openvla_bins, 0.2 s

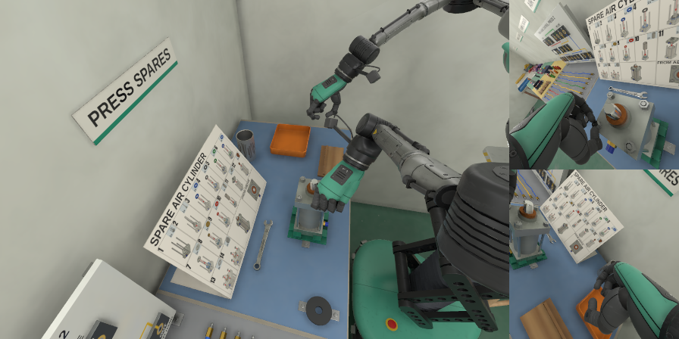R 222 -167 796, 10 67 73, -98 20 -4, 8, tips 17 30 106, 18 64 108, 6 44 74, -10 40 66, -21 39 60. L 185 90 629, 9 66 74, 78 -51 37, 2, tips 17 -34 106, 18 -58 108, 6 -43 68, -9 -40 61, -21 -40 55. Base. Camera 729, -10 -67 -74

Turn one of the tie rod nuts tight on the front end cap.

128 128 128 128 128 128 21 128 128 128 128 128 128 128 128 128 128 128 128 128 128 128 127 128 128 134 174 180 1 128 128 128 128 128 128 128 128 126 128 128 127 127 128 127 128 128 128
